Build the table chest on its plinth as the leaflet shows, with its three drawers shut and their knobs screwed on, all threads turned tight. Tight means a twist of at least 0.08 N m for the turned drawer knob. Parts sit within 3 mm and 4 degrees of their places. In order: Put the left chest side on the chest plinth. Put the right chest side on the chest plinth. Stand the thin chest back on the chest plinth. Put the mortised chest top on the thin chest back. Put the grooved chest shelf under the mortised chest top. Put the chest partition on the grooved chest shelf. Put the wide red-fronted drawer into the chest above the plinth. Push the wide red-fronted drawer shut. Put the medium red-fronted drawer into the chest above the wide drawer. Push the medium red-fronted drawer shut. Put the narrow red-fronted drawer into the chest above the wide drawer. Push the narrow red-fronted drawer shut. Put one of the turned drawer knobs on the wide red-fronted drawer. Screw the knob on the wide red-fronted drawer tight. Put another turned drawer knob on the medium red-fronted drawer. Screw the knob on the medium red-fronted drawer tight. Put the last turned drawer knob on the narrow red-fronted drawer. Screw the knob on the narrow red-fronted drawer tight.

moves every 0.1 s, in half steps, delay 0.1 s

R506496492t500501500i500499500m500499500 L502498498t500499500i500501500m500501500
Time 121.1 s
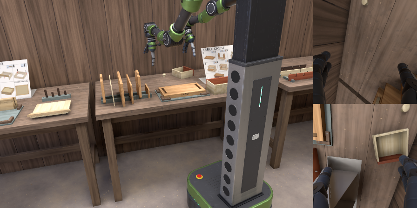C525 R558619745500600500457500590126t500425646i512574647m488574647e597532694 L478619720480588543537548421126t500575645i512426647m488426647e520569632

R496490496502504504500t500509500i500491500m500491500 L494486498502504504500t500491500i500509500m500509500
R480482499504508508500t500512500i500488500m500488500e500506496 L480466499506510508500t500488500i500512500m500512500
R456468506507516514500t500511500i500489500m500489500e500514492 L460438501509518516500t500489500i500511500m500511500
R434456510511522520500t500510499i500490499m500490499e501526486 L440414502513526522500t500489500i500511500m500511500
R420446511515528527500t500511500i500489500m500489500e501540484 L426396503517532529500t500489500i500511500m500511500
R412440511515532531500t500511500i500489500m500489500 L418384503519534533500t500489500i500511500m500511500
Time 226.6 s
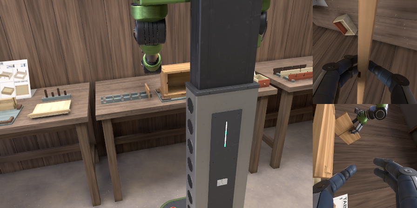C525 R576604658421466552514409462033t500475645i512525647m488524647e602631542 L485599705528558576408538505005t500510644i512489647m488488647e488593581

R529506573532464511500 L625438526507528458500
R524506563528470509500 L622448510499534460500t500472483i500526486
R516504547520476507500 L618458496495538464500
R509500526 L611470482489542468500
L605478470487544472500
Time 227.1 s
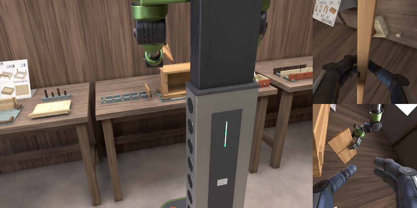C525 R581606670416454529529417452033t500475645i512525647m488524647e608625562 L510590708556547568423559523005t500510644i512489647m488488647e491586586

R500496502504498500500 L598486459485546475500
L594492453485546479500
L588500447483548483500
L584502443485550485500
L580504439485550485500t500472484m500525486
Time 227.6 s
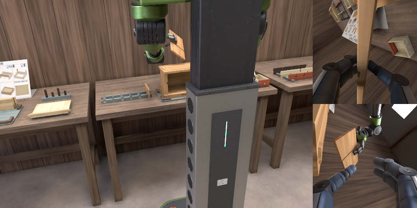C525 R581605670416454527529418450033t500475645i512525647m488524647e609625563 L528589700579544542441572537005t500510644i512489647m488488647e493582588

L576504435487550486500
L572500433489550484500
L568500434489550482500
L562496436489548480500
L554494440491546480500
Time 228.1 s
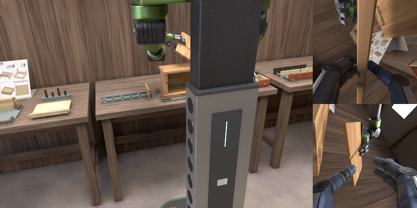C525 R581605670416454527529418450033t500475645i512525647m488524647e609625563 L543590687592537510462580546005t500510644i512489647m488488646e494578590

L544492450493538482500
L533492459495530486500
L521496473
hold
L502496490
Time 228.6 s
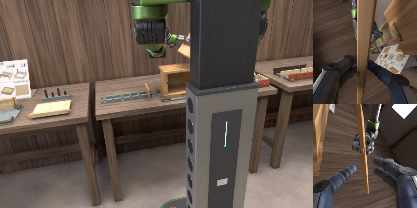C525 R581605670416454527529418450033t500475645i512525647m488524647e609625563 L550589680595529492478585548005t500510644i512489647m488489646e495575591

hold
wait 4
R496498496
L496498494
hold
hold
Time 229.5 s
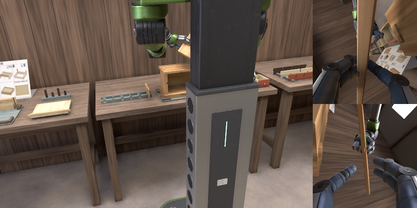C525 R581605670416454527529418450033t500475645i512525647m488524647e608625563 L550589680595529491479585548005t500510644i512489647m488489646e495576591

hold
hold
R478488503
R458476510500498502500t500504500i500495500m500495500
R435464518t500504499i500496499m500496499
R423456521t500514495i500488496m500488496 Lt500473485i500527486m500526485
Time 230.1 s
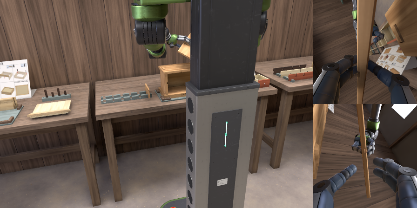C525 R576603672416453527530418451028t500477645i512522647m488521647e607624564 L550589679595529491479585548005t500510644i512489647m488488646e495576591

R417452523t500503499i500497499m500496499
R419450521t500512496i500490497m500490497
R427456517t500495503i500504502m500503502
R439464514t500504500i500497500m500497500
R458474508t500511496i500491497m500491497
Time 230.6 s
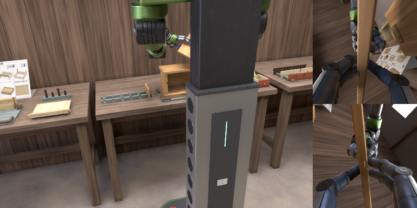C525 R562595676416453526530418451015t500484644i512516645m488515646e603623568 L550589679595529491479585548005t500510645i512489647m488489646e495576591

R474484505t500526486i500479491m500479491
Rt500495503i500501502m500503502
Rt500503500i500498500m500496499 L500498496
Rt500514494i500489496m500487495
Rt500526484i500480490m500478489 Lt500479489i500521490m500520489
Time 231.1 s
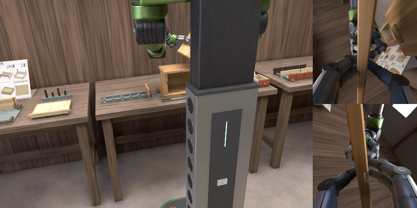C525 R559593677416453527530418451007t500488643i512512645m488512645e602623569 L550589680595529491479585548005t500511645i512489647m488489646e495576591

Rt500524485m500480490 L498498496t500493497i500507497m500507497
Rt500524486i500480491m500479490 Lt500501500i500499500m500499500
Lt500502500i500498500m500498500
Rt500523487 Lt500502500i500497500m500496500
Lt500503500i500496500m500496500
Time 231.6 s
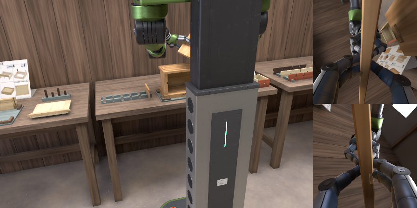C525 R559593677416453526530418451005t500490642i512512645m488512645e602623569 L549589680595529491479585548010t500514645i512487647m488487646e495576591

Lt500511500i500489500m500490500
Lt500512500i500491500
hold
Lt500503500
L494496496
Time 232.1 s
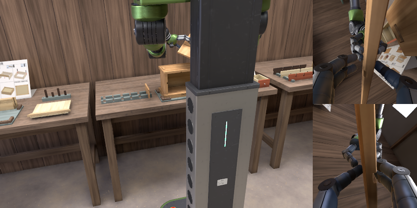C525 R559594677416453526530418451005t500490642i512512645m488512645e602623569 L550589680595529491479585548032t500526645i512477647m488477646e495576591

L474490497
L446482500t500499500
L410474503500498498500
R496496494500502500500 L384470504498496494500m500499500
R493498480498508500500 L382484496497486484500
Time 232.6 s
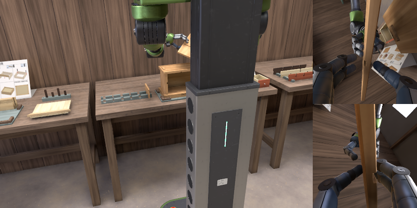C525 R559593677416453527530418451005t500490642i512512645m488512645e602623569 L539586681596528492479585548031t500525645i512477647m488477646e490574592

R485498461494516500500 L394500486493478474500
R480500435490528502500 L415518477491470468500
R475500415486538501500 L427524473489466464500
R473506403482544503500 L433528472489464462500
R476512399480548503500 L435530472489464460500
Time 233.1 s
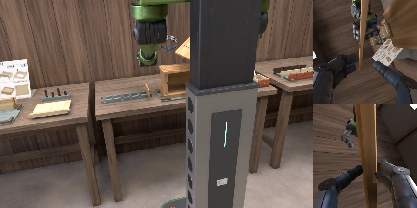C525 R555594667422456544521415452005t500490642i512512645m488512645e599629550 L522588678599509509488591540031t500525645i512477647m488476646e480589583

R480524399476548505500t500522488i500479490m500478490 L435532472487464460500
R484538397474546505500 L435534472487466460500
R490554396470542505500 L435534474485466459500
R494566394466538505500 L437534476485466459500
R498578390464536501500 L439532476483466459500
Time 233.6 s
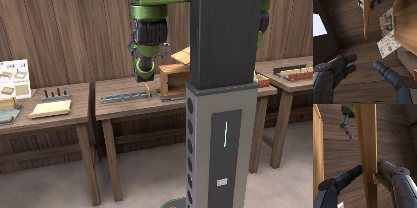C525 R552603648441465573511407464005t500490642i512512645m488511645e600631520 L510594674594486532504595531031t500525645i512477647m488476646e476605569

R498588386462536497500 L441532478483466459500
R496594384466536491500 L443532480483466459500
R492598386470538487500 L445532484481468459500
R485608405476538489500 L446532486479468461500
R476616431480536493500 L448532488477470461500
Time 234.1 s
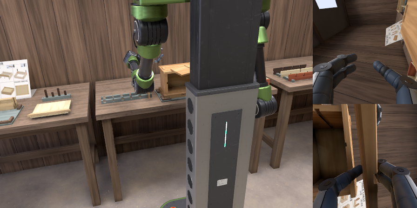C525 R551622628460487590500401485005t500490642i512512645m488511645e615625500 L498600672578468554523595522031t500525645i512477647m488476646e475615556

R469624465486534501500 L452534488477470461500
R462622491488528508500 L456534488477470461500
R465596515492522508500 L458536489475472461500
R473564527 L462538489473472461500
R483532525 L466540487473474459500
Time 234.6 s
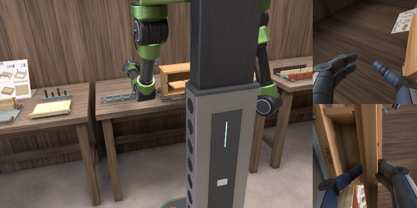C525 R545643626476494597500400493005t500490642i512512645m488511645e619627509 L489606671557461573543589513031t500525645i512477647m488476646e477621546

L473542485471474461500
L477544481471476461500
L481548479471476461500
L485550475469478461500
L487554472469478461500
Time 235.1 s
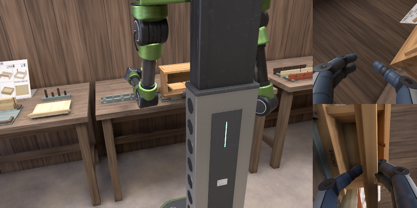C525 R544645628477494597500400494005t500490642i512512645m488511645e617628510 L484615668534465588564577506031t500525645i512477647m488476646e480626536

L489554466469478461500
L493556460469478461500
Rt500522489i500479489m500478488 L496556454469478461500
L498558448469478461500
L498560442471478461500
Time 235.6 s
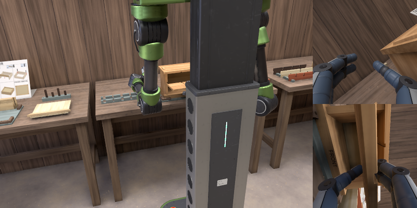C525 R544645628477494597500400494005t500489642i512511645m488511645e616628510 L482626661513479597581559502031t500525645i512477647m488476646e485629524

L498562436471478461500
L498562434471478459500
L500562432473478459500
L498562432473476459500
L498562434475476459500
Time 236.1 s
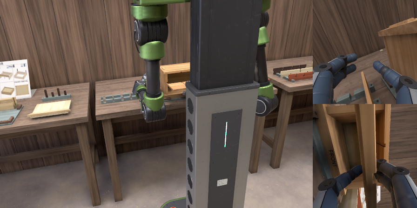C525 R544645628477494597500400494005t500489642i512511645m488511645e616628510 L481639649495497600593536506031t500525645i512477647m488476646e490631509

L498564440476478457500
L498566448476478457500
L496566458478478457500
L495564466479478459500
L497556474483482465500
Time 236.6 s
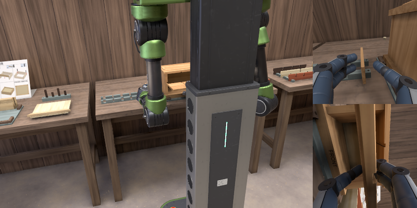C525 R544645628477494597500400494005t500489642i512511645m488511645e616628510 L480652640482516597598511516031t500525645i512477647m488476646e492631499

L499544480487486472500
hold
hold
L500504496
hold
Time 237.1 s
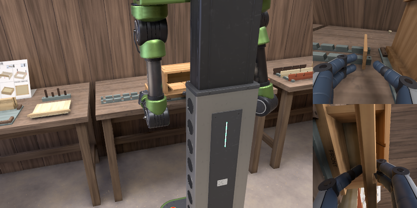C525 R544645628477494597500400494005t500489642i512511645m488511645e616628510 L479658637479524595598500522031t500525645i512477647m488476646e492631497

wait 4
R502500498
L500498500
hold
hold
hold
R500498506506502502500
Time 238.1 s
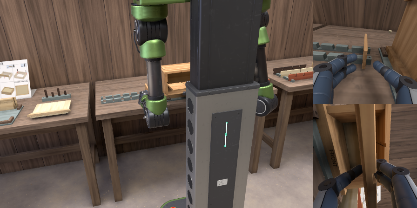C525 R544645628477494597500400494005t500489642i512511645m488511645e616628510 L479658638479524595598500522031t500525645i512477647m488476646e492631498

R498496514510504504500
R495496520512504504500 L502498498
R495496520
R495498518
R497498516
